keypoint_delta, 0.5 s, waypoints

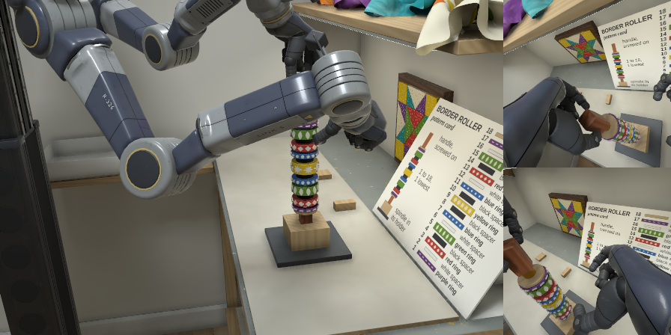R 138 274 855, -33 70 63, 89 0 46, 38, tips 15 10 114, 15 83 115, 6 43 74, -10 40 66, -22 39 59. L 87 196 943, -1 100 0, -66 0 -75, 25, tips 16 -20 124, 15 -75 126, 6 -44 74, -10 -40 66, -21 -40 59. Base. Camera 544, -2 35 94, 100 5 0

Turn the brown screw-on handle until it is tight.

R500500501496500497504500501t500500500i499500500m500500500r500500500l500500500 L500500500511499498489499503t500500500i500500500m500500500r500500500l500500499 B500500500
